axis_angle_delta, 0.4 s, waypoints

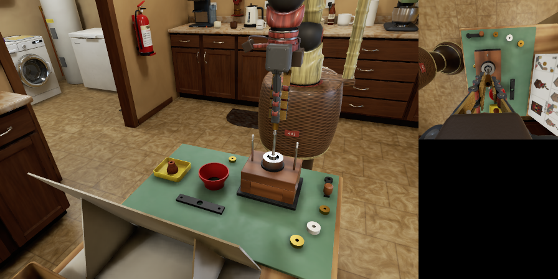R 629 -11 1097, 0 0 -100, 100 -5 0, 14. Camera 1267 78 1399, -79 -35 -51, -38 93 -5

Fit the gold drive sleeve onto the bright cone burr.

position: 0.0 0.0 -1.1; gripper: 0.8
